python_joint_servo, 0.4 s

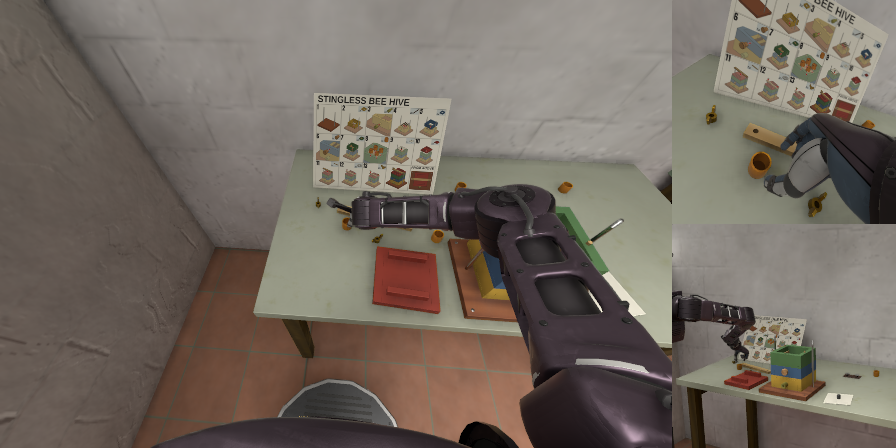R joints 77 16 -116 77 34 -52 123, 594 -7 60, 12 28 -95, 92 -38 0, 24, tips 13 14 104, 13 65 106, 5 36 62, -8 34 55, -18 33 50. Torso joints 753. Base. Camera 125 4 646, 60 5 -80, 8 -100 0
arm.servo_j([1.344, 0.278, -2.019, 1.351, 0.592, -0.914, 2.155])
arm.gripper.move(0.024)
arm.move_thumb(0.013, 0.014, 0.104)
arm.move_index(0.013, 0.065, 0.106)
arm.move_middle(0.005, 0.036, 0.062)
arm.move_ring(-0.008, 0.034, 0.055)
arm.move_little(-0.018, 0.033, 0.050)
torso.move(0.753)
base.move(0.000, 0.000, 0.000)

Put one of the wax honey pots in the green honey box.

arm.servo_j([1.282, 0.184, -2.036, 1.178, 0.593, -0.842, 2.147])
arm.move_middle(0.005, 0.036, 0.063)
